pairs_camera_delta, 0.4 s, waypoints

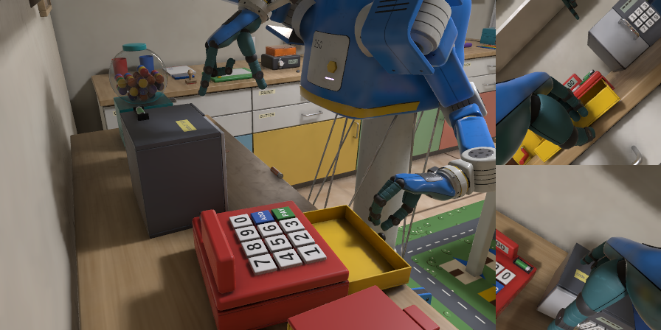R -29 -147 717, 8 96 27, -95 16 -27, 71, tips 15 -13 123, 16 105 124, 6 43 74. L 257 106 742, -60 79 16, 75 48 46, 20, tips 16 -26 124, 21 -60 126, 4 -63 125. Camera 451, -2 -90 -42

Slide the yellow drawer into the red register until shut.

R: position x=+0 y=+0 z=+0 grip=-1 thumb thumb_x=+0 thumb_y=+0 thumb_z=+0 index index_x=-1 index_y=+0 index_z=+0 middle middle_x=+0 middle_y=+0 middle_z=-1 | L: position x=-51 y=+12 z=-11 rotation rx=+0.1 ry=+0.2 rz=-0.1 grip=-12 thumb thumb_x=+0 thumb_y=-7 thumb_z=+0 index index_x=+0 index_y=+4 index_z=+0 middle middle_x=+0 middle_y=+7 middle_z=+0
